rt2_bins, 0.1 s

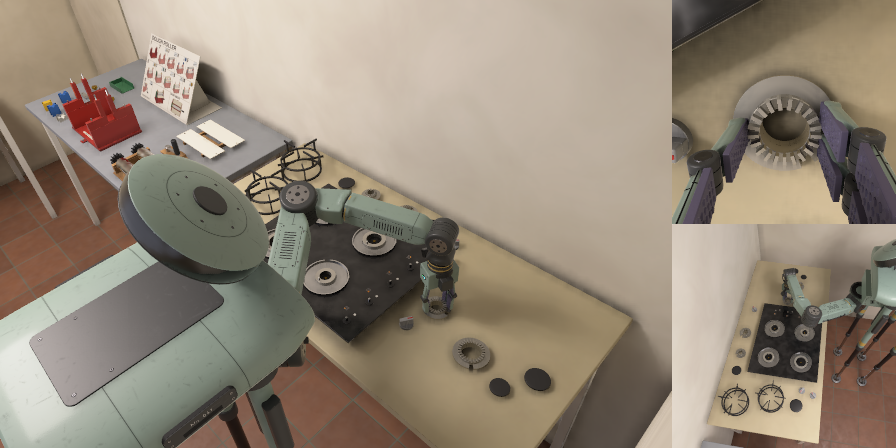R 664 -89 852, 0 0 -100, 91 -42 0, 50. Base. Camera -92 -636 1972, 47 58 -66, 73 -68 -8

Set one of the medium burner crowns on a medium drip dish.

0 128 128 132 128 128 128 172 128 128 128
